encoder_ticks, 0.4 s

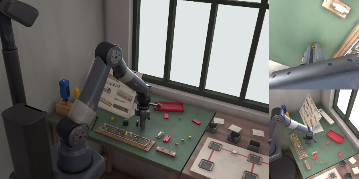R joints 18 39 93 0 48 31, 472 -133 21, 0 0 -100, -76 -65 1, 10. Torso joints 484. Base. Camera -666 -685 882, 79 42 -45, 48 -87 3
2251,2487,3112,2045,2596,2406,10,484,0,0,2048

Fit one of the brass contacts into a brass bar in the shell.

2240,2403,3165,2044,2625,2274,0,484,0,0,2048
